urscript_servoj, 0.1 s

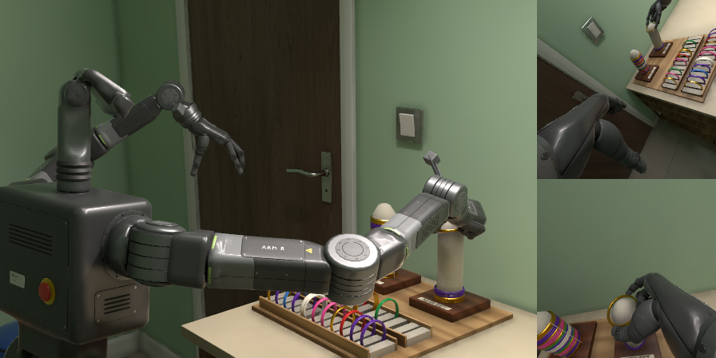R joints 84 53 -57 58 -96 48 -135, 722 -422 204, 41 62 -67, 84 -54 2, 43, tips 15 7 124, 15 84 125, 7 45 62, -10 43 56, -22 41 51. L joints 105 39 -66 84 92 -83 4, 566 154 295, 0 0 -100, -73 68 0, 96, tips 15 12 123, 21 -106 124, 4 -106 125, -13 -107 122, -28 -104 102. Torso joints 215. Base. Camera -743 -1186 691, 73 65 -22, 66 -75 -3
servoj([1.4678, 0.9238, -0.9913, 1.0055, -1.6774, 0.8315, -2.3492]) # right
rq_move(142) # right
set_thumb([0.015, 0.007, 0.124]) # right
set_index([0.015, 0.084, 0.125]) # right
set_middle([0.007, 0.045, 0.062]) # right
set_ring([-0.010, 0.043, 0.056]) # right
set_little([-0.022, 0.041, 0.051]) # right
servoj([1.8411, 0.6862, -1.1472, 1.4690, 1.5981, -1.4479, 0.0733]) # left
rq_move(0) # left
set_thumb([0.015, 0.012, 0.123]) # left
set_index([0.021, -0.106, 0.124]) # left
set_middle([0.004, -0.106, 0.125]) # left
set_ring([-0.013, -0.107, 0.122]) # left
set_little([-0.028, -0.104, 0.102]) # left
set_torso([0.215])
set_base([0.000, 0.000, 0.0000])

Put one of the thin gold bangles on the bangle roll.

servoj([1.3585, 0.9499, -0.9137, 1.0162, -1.5425, 0.7248, -2.4088]) # right
rq_move(182) # right
set_thumb([0.016, 0.019, 0.124]) # right
set_index([0.016, 0.073, 0.124]) # right
set_ring([-0.010, 0.043, 0.055]) # right
set_little([-0.021, 0.041, 0.051]) # right
set_base([0.000, 0.000, 0.0002])
